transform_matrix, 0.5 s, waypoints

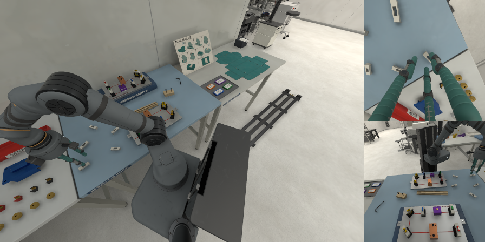R 508 114 68, -1 0 -100, -91 41 1, 41. Base. Camera -32 103 665, 22 -54 -81, -92 -38 0
matrix: -0.408 -0.913 -0.008 0.508 -0.913 0.408 -0.004 0.114 0.007 0.005 -1.000 0.068; gripper: 0.041
base: 0.000 0.000 0.000

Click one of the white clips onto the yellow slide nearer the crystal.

matrix: -0.408 -0.913 0.003 0.514 -0.913 0.408 0.008 0.129 -0.008 0.001 -1.000 0.050
base: 0.000 -0.001 0.000
